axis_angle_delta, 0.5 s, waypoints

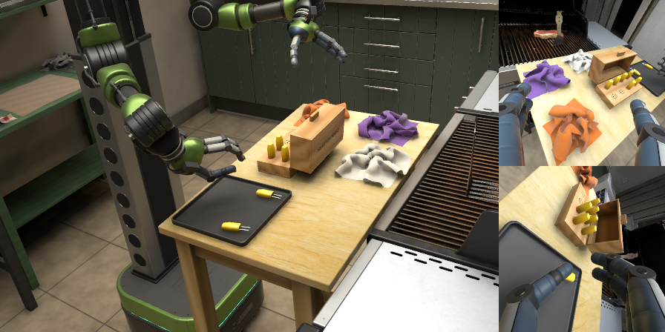R 552 -305 92, 47 77 -43, 43 23 87, 24, tips 0 -21 145, 12 20 146, -12 20 146. L 546 141 177, 67 -55 -50, -58 -81 12, 126, tips 0 75 145, 12 -74 147, -12 -74 147. Base. Camera 1203 -1117 687, -52 69 -51, 83 54 -11

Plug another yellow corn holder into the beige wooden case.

right position: 3.6 -7.5 -1.3; rotation: -0.79 -0.03 0.61 37.7; gripper: 2.4; index: 0.0 0.0 0.0; middle: 0.0 -0.1 0.0
left rotation: 0.10 1.00 -0.01 0.1
base: 0.0 0.0 0.0
